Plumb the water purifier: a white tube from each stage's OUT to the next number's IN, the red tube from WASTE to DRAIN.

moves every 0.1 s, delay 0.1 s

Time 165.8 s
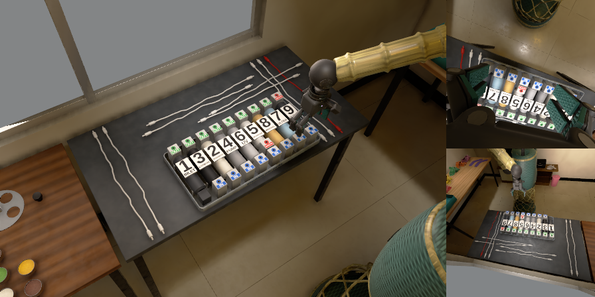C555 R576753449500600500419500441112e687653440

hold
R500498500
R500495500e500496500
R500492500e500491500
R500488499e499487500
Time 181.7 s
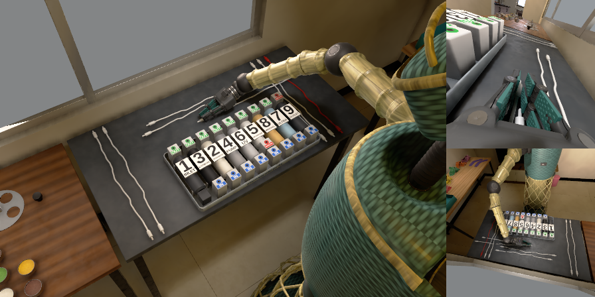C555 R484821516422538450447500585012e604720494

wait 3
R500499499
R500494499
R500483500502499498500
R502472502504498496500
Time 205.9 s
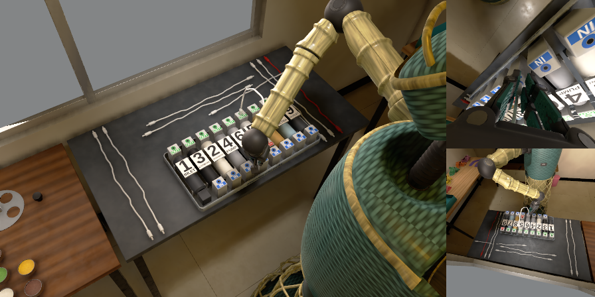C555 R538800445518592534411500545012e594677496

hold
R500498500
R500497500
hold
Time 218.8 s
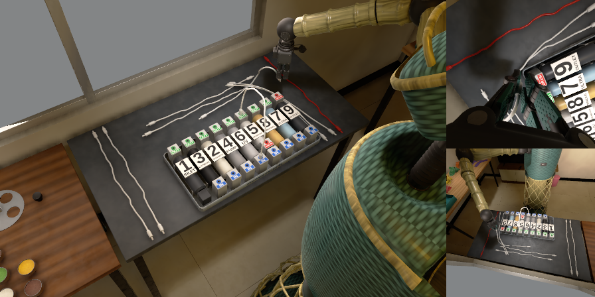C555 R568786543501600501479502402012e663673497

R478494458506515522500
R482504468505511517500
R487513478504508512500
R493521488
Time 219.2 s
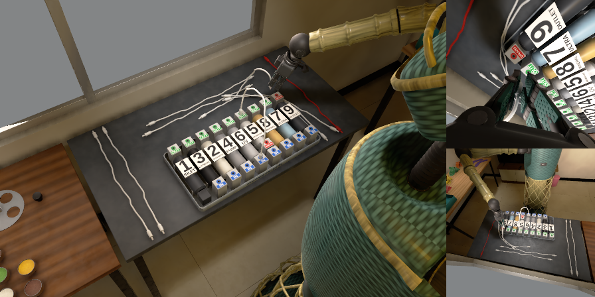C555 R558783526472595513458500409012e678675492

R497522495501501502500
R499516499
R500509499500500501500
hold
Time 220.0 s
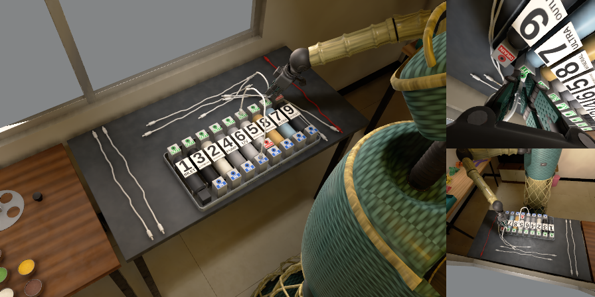C555 R557792523467593516455499411012e677678493

R499500499
R498503499
R497505498501500500500
R497505498
R498504498
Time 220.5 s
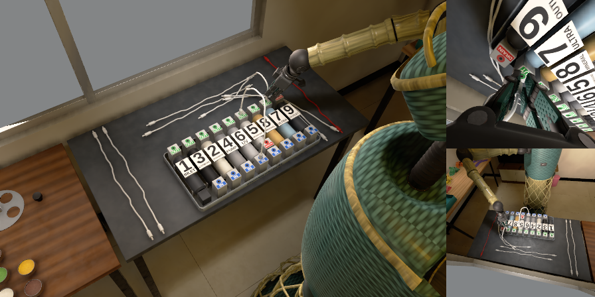C555 R556794522467593517454500411012e676679493

R498504498e497506501
R498505499
R499506500
R499505500
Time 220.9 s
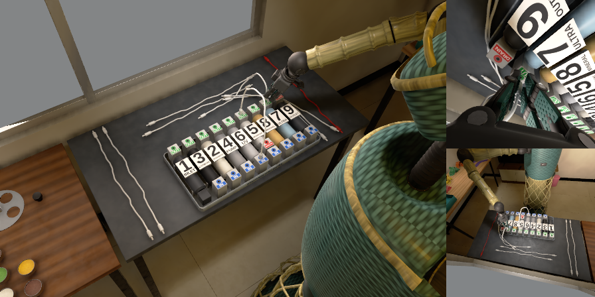C555 R555796522467593517455500411012e675680494

R500505499
R500505499500500499500
R501505499
R501507499
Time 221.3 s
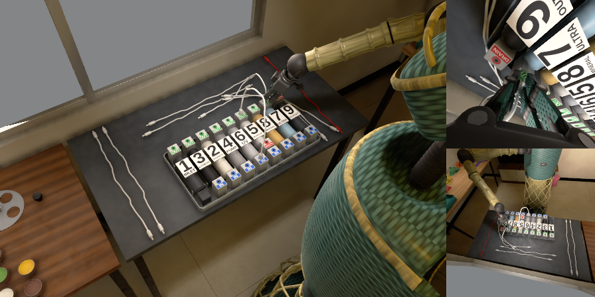C555 R555798522467593517455500411012e674681494

R501509499499500498500
R501510500
R501512500
R501511499499500498500
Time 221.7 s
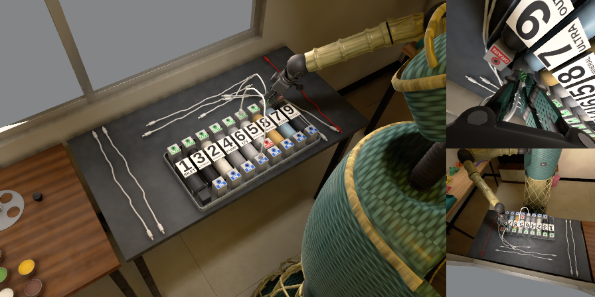C555 R555799522467593517455501411012e673681495

R502511499499500497500
R502513499498500497500
R502514499
R502515499
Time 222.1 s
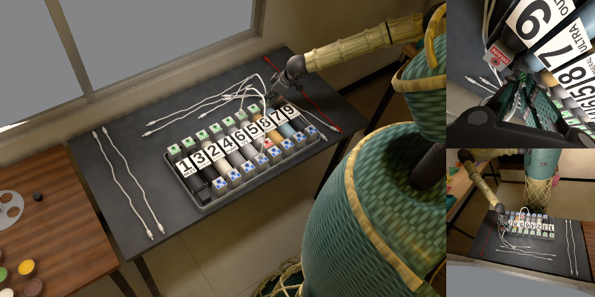C555 R555799522467593517455501411012e673681495

R502516499498500496500
R502518499
R502519499
R502520499
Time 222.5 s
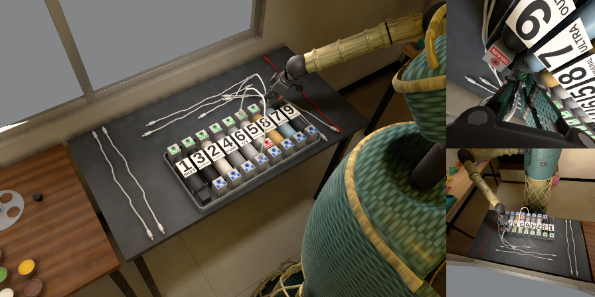C555 R555799522467593518455501411012e673681495

R502521499
R502520500
R502520499
R502521499
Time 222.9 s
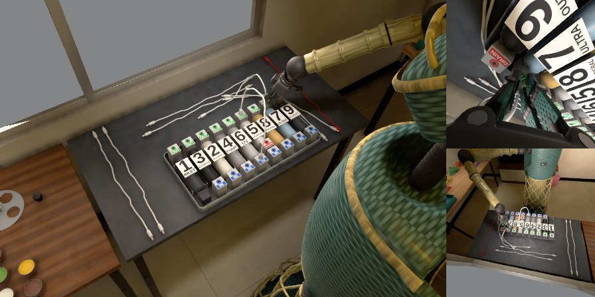C555 R555801522467593518455501411012e672682495

R499502502500500500500
hold
hold
hold
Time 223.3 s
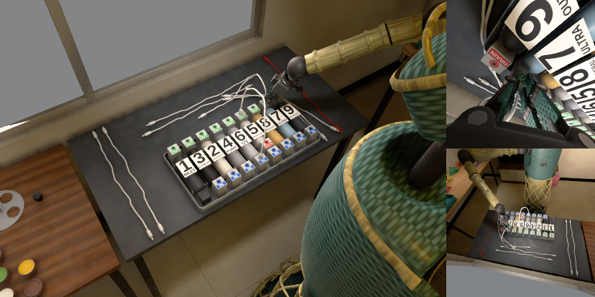C555 R555801522466592517455500411012e673682495

hold
hold
R499499501
R499498501
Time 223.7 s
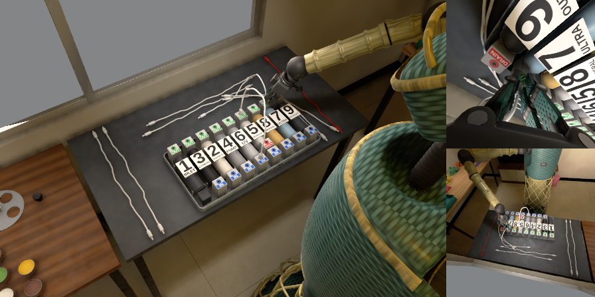C555 R555801522467593518455501411012e673682495

hold
hold
R500499499500500500500
hold
hold
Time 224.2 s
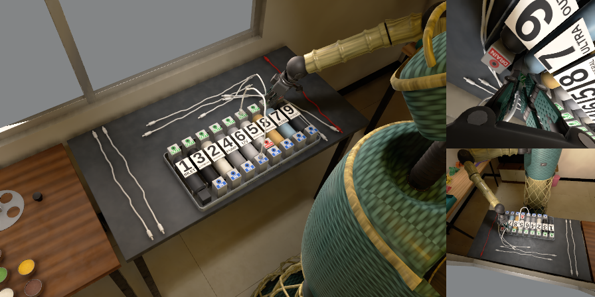C555 R555801522467593517455500411012e673681495

hold
R499499499500500500515
hold
hold
hold
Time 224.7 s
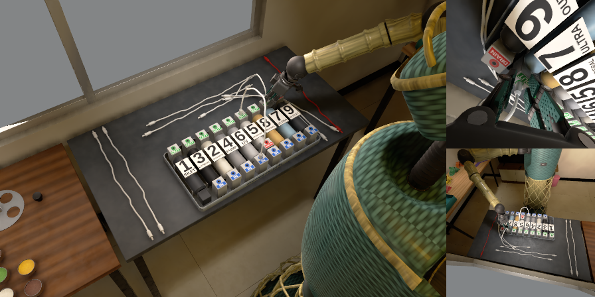C555 R555801522467593517455500411027e672681495

R501499500
R501495500
R503490499
R507484496
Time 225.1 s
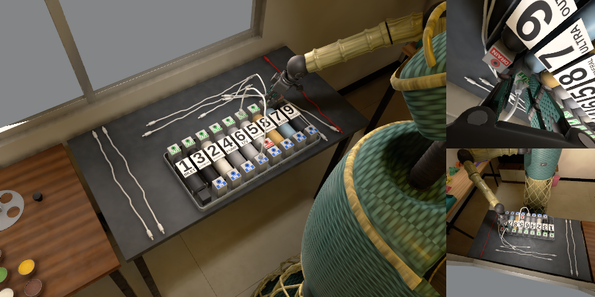C555 R555799522467593517455500411027e673681495

R514480494500501499500
R522478491498502496500
R529480489496503492503
R534487487493505487500e515493493
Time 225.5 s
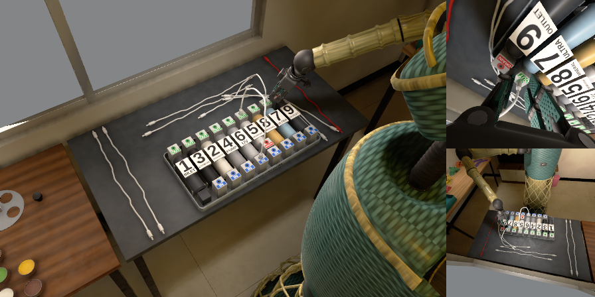C555 R563791519471594516453500412027e681677492

R539495488489507481500
R543502489485509476500
R544506490483510474500
R544508489482511474500e480497508
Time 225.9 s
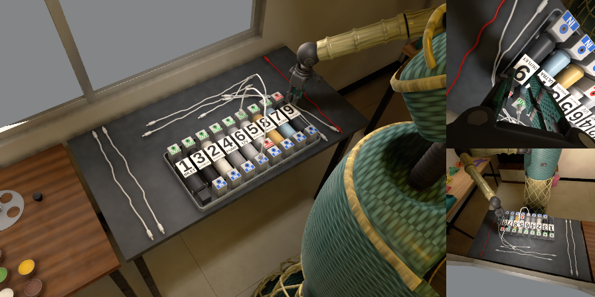C555 R580789514499600500443500418030e683674490

R544508490481511474504e478503509
R544509491480511475500
R536508493482509479500
R519504496490505488500
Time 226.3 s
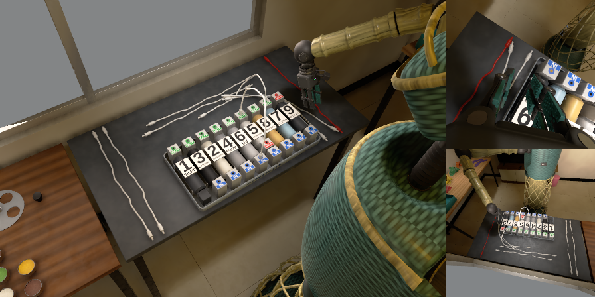C555 R600793510531590470431500428034e676674493

hold
hold
hold
hold
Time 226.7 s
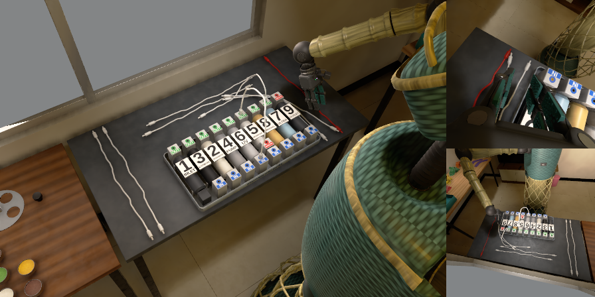C555 R602793509536586464429501430034e673674494

hold
hold
hold
hold
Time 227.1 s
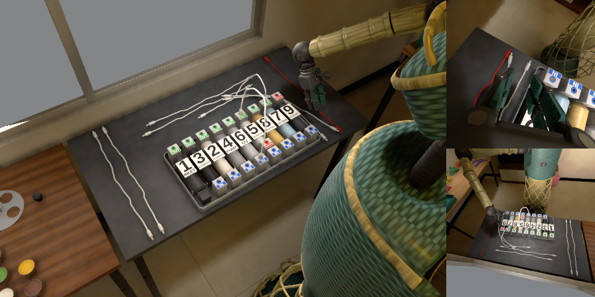C555 R602794509536586464429501430034e672674494

hold
hold
R501500499
R501500499
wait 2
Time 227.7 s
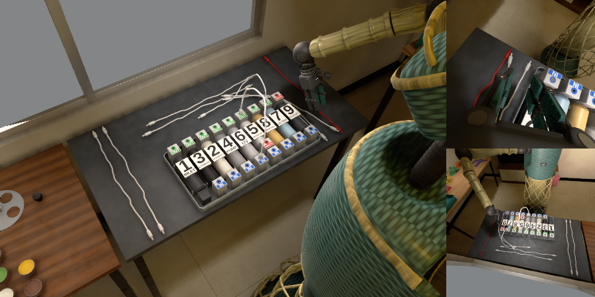C555 R603794509536586464429501430034e673674494

R499500500
R497500500 B500500499
B500500497
R497499499500499500500 B500500494
R496499499 B500500492
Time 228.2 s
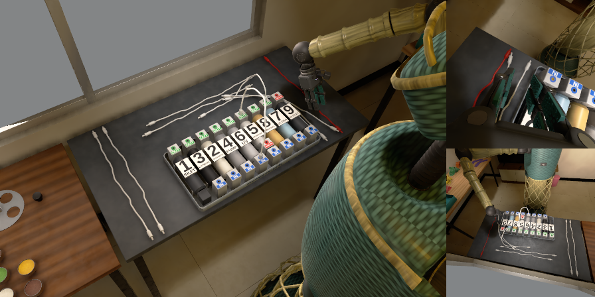C555 R603794509536586464429501430034e672674494

R493499499500499500500 B500500491
R490500499500499500500 B500500489
R487500500500498500500 B500500487
R486500500500498500500 B500500486
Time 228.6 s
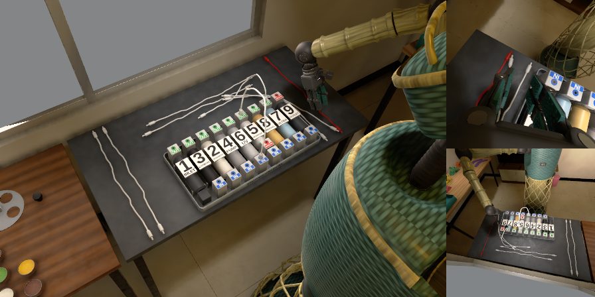C555 R605794509536586464428501431034e674674493

R484499500500498500500e488504504 B500500484
R482499499500497500500e484502505 B500500482
R480500499500497500500e480499506 B500500481
R477499500500497500500e480499506 B500500481
